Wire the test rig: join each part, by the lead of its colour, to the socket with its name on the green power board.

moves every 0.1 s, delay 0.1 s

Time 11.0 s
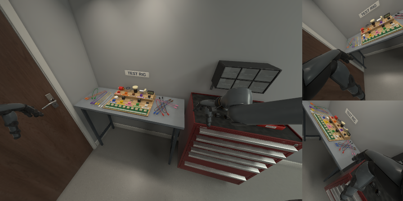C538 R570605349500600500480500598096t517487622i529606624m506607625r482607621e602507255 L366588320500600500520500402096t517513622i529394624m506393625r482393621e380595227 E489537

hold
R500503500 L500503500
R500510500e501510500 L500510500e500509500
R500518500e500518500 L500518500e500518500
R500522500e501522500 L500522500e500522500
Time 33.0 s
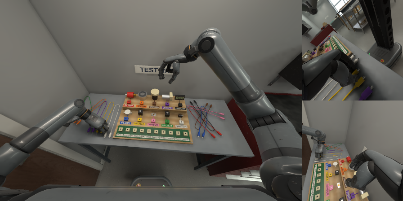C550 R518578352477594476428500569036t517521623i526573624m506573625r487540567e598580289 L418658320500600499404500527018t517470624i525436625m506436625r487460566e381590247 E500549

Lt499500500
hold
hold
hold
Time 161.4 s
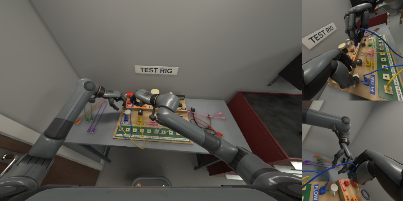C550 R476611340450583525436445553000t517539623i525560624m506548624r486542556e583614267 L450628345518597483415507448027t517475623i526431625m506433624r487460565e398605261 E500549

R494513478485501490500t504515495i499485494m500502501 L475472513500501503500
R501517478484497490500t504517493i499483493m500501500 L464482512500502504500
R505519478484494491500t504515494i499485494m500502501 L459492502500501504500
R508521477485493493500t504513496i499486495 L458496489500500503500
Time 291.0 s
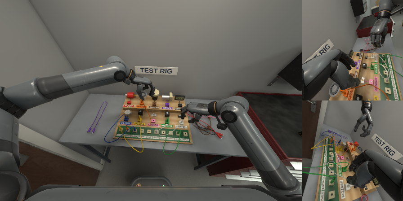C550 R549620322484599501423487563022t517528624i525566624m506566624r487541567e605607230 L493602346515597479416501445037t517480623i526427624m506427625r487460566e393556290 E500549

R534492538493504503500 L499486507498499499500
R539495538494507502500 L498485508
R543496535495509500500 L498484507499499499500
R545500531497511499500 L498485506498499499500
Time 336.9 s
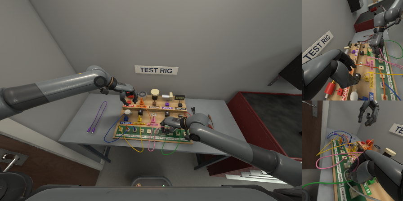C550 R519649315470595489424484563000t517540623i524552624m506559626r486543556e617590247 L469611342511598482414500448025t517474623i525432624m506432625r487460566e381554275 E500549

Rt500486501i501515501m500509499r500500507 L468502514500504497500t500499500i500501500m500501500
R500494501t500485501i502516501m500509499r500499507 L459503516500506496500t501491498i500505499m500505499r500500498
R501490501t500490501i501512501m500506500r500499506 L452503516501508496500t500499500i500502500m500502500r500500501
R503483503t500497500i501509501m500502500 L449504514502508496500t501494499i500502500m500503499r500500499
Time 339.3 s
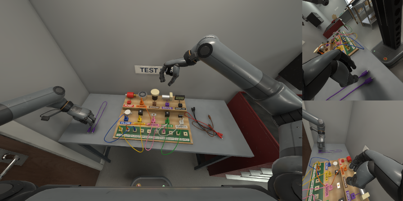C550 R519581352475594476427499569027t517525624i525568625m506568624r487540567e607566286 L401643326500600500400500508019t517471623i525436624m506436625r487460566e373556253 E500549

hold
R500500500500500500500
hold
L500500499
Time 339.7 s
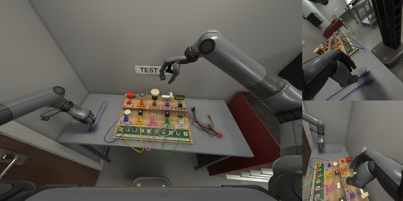C550 R518579351476594476428499569027t517525624i525568625m506568624r487540567e607564286 L401643326500600500400500508019t517471623i525436624m506436625r487460566e373556253 E500549

L501505497
L503511495
L505519492500499499500
L506525490
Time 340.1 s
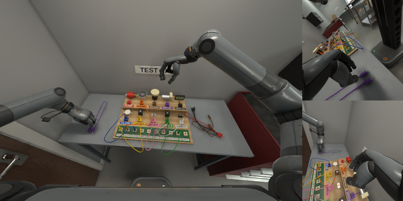C550 R518579351476594476428499569027t517525624i525568625m506568624r487540567e607564286 L401645325500600500400500508019t517471623i525436624m506436625r487460566e373556253 E500549

L505524492
L503521495e501506502
Re501496500 L501515498
L501510500
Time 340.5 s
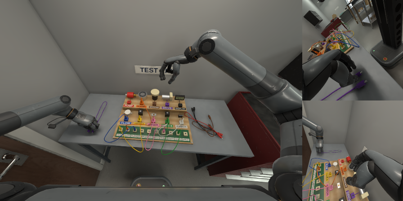C550 R518579351476594476428499569027t517525624i525568625m506568624r487540567e607565286 L403655321501600500400501507019t517471623i525436624m506436625r487460566e373560253 E500549

L500507500
L500504499
hold
hold
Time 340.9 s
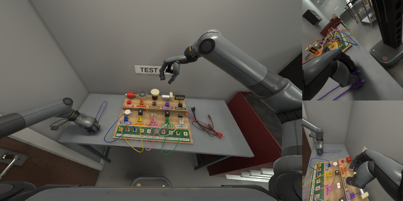C550 R518579351476594476428499569027t517525624i525568625m506568624r487540567e608563286 L403658321501600500400501507019t516471623i525436624m506436625r487460566e374562254 E500549

L500501500t501500500
Lt501497500i500501500m500503500
Lt500495500i500503500m500505500
Lm500505500
Lt500495500i500504500m500505500
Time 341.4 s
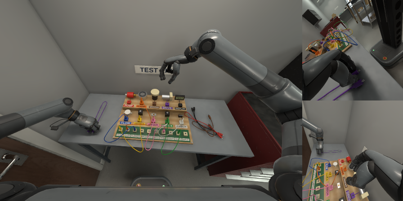C550 R518579351476594476428499569027t517525624i525568625m506568624r487540567e608563286 L403658321501600500400501507017t517470623i525436624m506437625r487460566e374562254 E500549

Lt500495500i500504500m500505500
Lt501500500m500501500
Li500504500
Lt501495499i500501500m500503499
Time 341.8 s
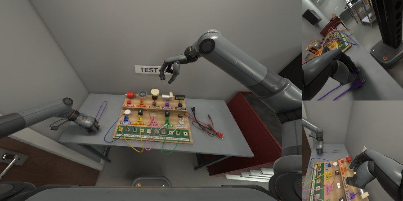C550 R518579351476594476428499569027t517525624i525568625m506568624r487540567e608563286 L403658321500600500400500507010t516467624i525441624m506442625r487460566e374562254 E500549

Lt501488497i500502499m500506498r500500498
Lt501483495i500504498m500508497r500500497
Lt501483495i500506498
Lm500508496r500500497
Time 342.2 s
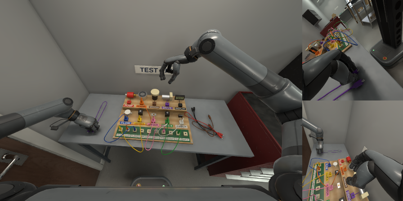C550 R518579351476594476428499569027t517525624i525568625m506568624r487540567e608563286 L403658321501600500400501507008t517466624i525441624m506443625r487460565e374562254 E500549

Lt502485495r500500497
hold
Lr500500497
hold
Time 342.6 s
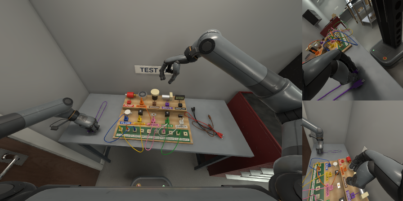C550 R518579351476594476428499569027t517525624i525568625m506568624r487540567e608563286 L403658321501600500400501507007t517465624i525441624m506443625r487460561e374562254 E500549

hold
Rt500495500i500505500m500505500 L500499500499499500500r500499498
L500497501
L500494502498499500500
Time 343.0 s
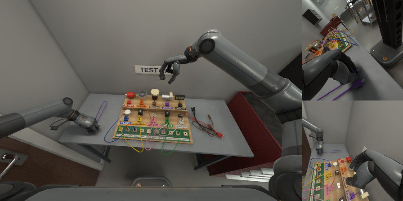C550 R518579351476594476428499569031t517523624i526571625m506571624r487540567e608563286 L403658321501600499400501506007t517465624i525441625m506443625r487459558e374562254 E500549

L500491503497499500500r500499499
L500489504496498500500
L500487505495497501500
L500484505493497501500
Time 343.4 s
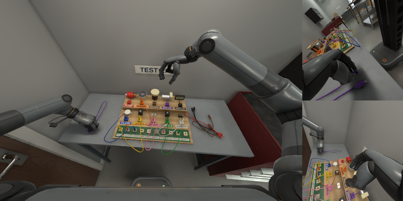C550 R518579351476594476428499569036t517520624i526573625m506573624r487540567e608563286 L403655322501600495400501505007t517465624i525441625m506443625r487458557e374561255 E500549

L499481507493496500500
L499478508492494500500
L500475508491494501500
L500472509490493501500
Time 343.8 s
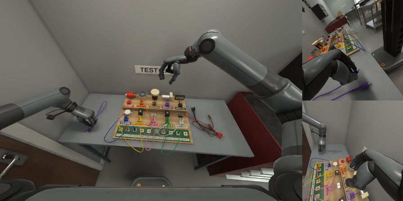C550 R518579351476594476428499569036t517520624i526573625m506573624r487540567e608563286 L403645325501598483400500497007t517465624i525441625m506443625r487458557e374560257 E500549

L500468510490492501500
L499464511490490502500
L499461512489489502500
L500459513489488501500e503489510
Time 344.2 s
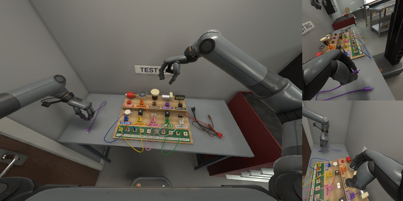C550 R518579351476594476428499569036t517520624i526573625m506573624r487540567e608563286 L403630329502595468401496484007t517465624i525441625m506443625r487458557e375557260 E500549

L500457514489487501500e504488511
L500455514489486501500t501486495i499507497r500499499
L501453513490486501500
L501452513491485501500
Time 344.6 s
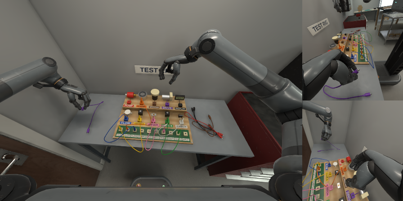C550 R518579351476594476428499569036t517520624i526573625m506573624r487540567e608563286 L403611334509588454407491465007t517465624i525441624m506443625r486457557e377552264 E500549

L501451513492484501500
L502450513492484500500
L503448513493484500500
L503449512494484500500e503483501
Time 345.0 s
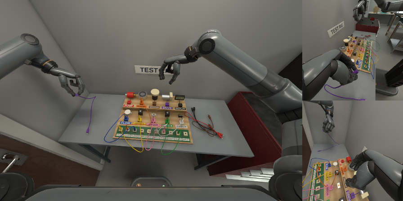C550 R518579351476594476428499569036t517520624i526573625m506573624r487540567e608563286 L404589340520582446417485446007t516465623i525441624m506443625r486457556e378548267 E500549

L504448512495484499500
L504448511496484498500
L505448510497484497500
L506448509497485496500
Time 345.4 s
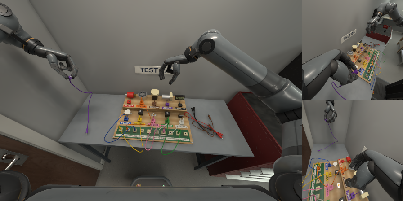C550 R518579351476594476428499569036t517520624i526573625m506573624r487540567e608563286 L406569345532578447430482431007t516465623i525441624m506443625r486457556e379541268 E500549

L507447508498486496500
L508448507498486495500
L509449506498487494500
L510448504499488494500e504485502
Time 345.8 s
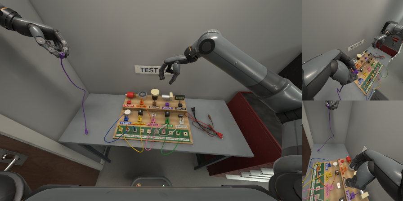C550 R518579351476594476428499569036t517520624i526573625m506573624r487540567e608563286 L410543349550573454448483416007t516465623i525441624m506443625r486457556e380536269 E500549

L511449503499489494500e505485501
L512449501499490494500e505487502
L515449500500490494500e504489502
L517451499500491494500e505488501
